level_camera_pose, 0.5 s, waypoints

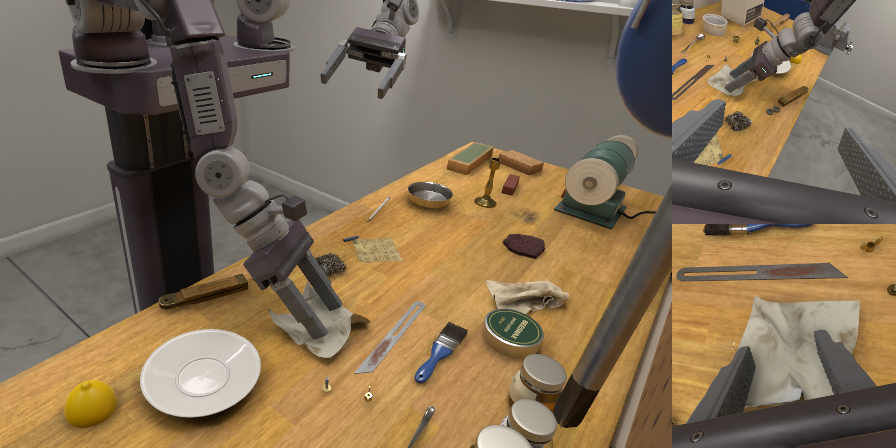R 13 477 564, 59 79 -20, -32 0 -95, 59. L 48 214 951, -39 44 -81, -91 -8 40, 110. Camera 1395, 3 49 87, 100 -6 0
R503619391559579480468500405059 L512554488461544419409492540110

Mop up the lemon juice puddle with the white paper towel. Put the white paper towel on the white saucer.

R508619394558579480468500405060 L512554487
